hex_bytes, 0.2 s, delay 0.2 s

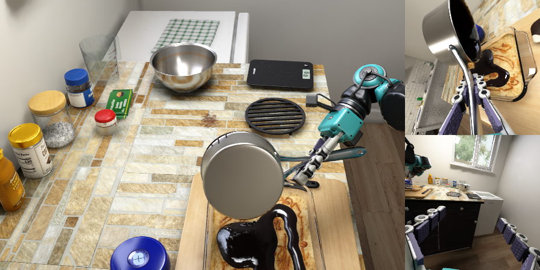R 885 640 947, -90 7 43, 43 6 90, 116. L 178 639 639, -64 47 -61, -20 66 72, 7. Camera 799, -3 63 78, 100 4 0

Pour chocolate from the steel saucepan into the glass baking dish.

80080080080080080000180B81C7EC80780980AFFF
